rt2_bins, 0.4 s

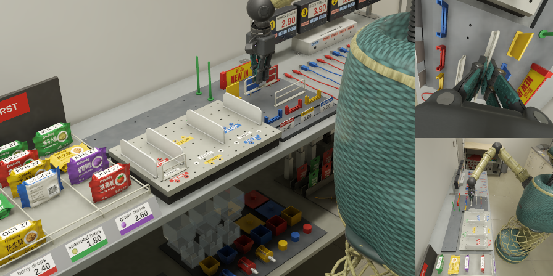R 682 -203 63, 0 1 -100, 100 -4 0, 3. Camera -570 1155 975, 64 -57 -52, -68 -73 -4

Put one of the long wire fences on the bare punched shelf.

0 101 195 176 128 128 128 255
